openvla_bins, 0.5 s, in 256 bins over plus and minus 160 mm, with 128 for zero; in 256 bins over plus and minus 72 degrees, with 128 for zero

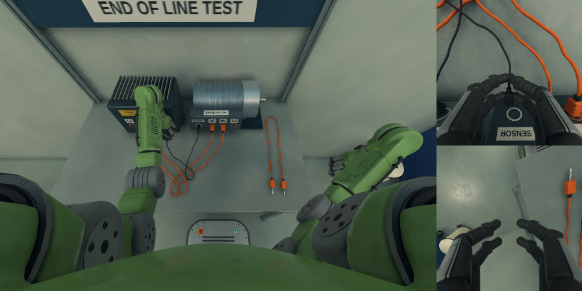R 492 107 682, 0 49 87, -95 -26 15, 26, tips 18 -21 146, 18 21 146, -18 21 146, -18 -21 146. L -250 -49 821, 0 50 87, -100 -2 2, 0, tips 19 2 147, 18 -7 147, -18 -12 146, -18 13 146. Base. Head 0 61. Camera 775, 0 -49 -87

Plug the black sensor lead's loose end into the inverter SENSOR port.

128 128 128 128 128 128 53 128 128 128 128 128 128 128 128 128 128 128 128 121 128 132 127 129 128 1 128 128 128 128 128 128 128 128 128 128 128 128 128 128 128 128 128
